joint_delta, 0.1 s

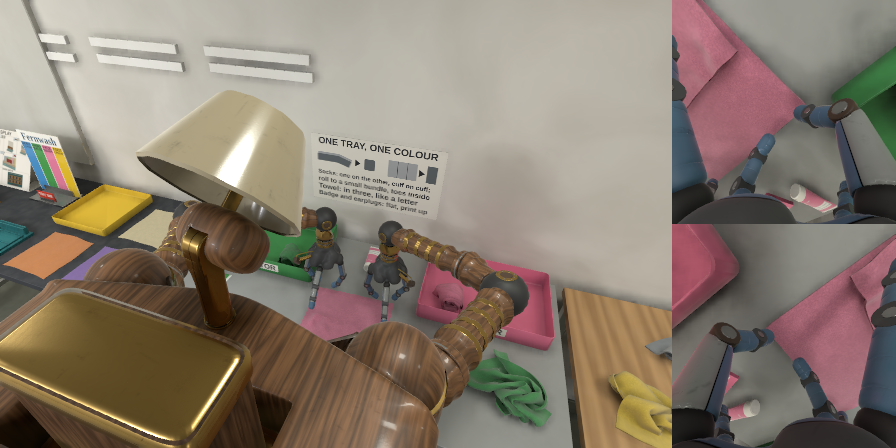R joints 29 83 -101 87 83 -79 -43, 737 -97 858, 0 0 -100, -21 98 0, 44, tips 0 -32 179, 145 0 158, 0 32 179, -146 0 157. L joints 33 84 -102 89 86 -79 -30, 723 131 860, -4 0 -100, -6 100 0, 44, tips 0 32 179, 146 0 157, 0 -32 179, -146 0 157. Torso joints 314. Base. Camera -243 -282 1908, 75 29 -60, 35 -94 -1

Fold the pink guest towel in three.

R494490493486491509478501t500500500i501500499m500500500r500500500 L495494488486498515497501t500500500i501500500m500500499r500500500 B500500500
